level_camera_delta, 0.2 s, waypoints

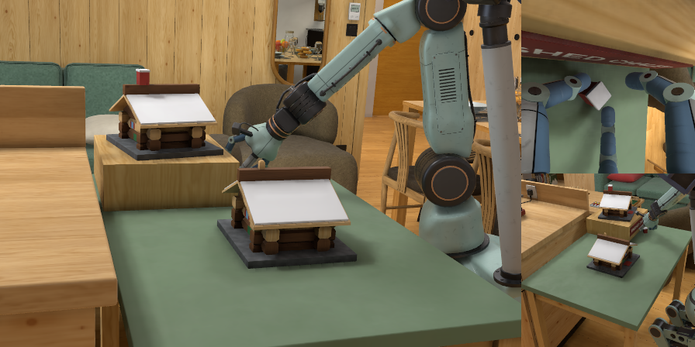R -40 385 1536, -60 72 36, 16 -33 93, 45, tips 0 -31 147, 27 15 147, -27 15 146. Base. Camera 426, 1 25 97, 100 -6 0

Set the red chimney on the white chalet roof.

R499511500500500500501i501500500m499500500
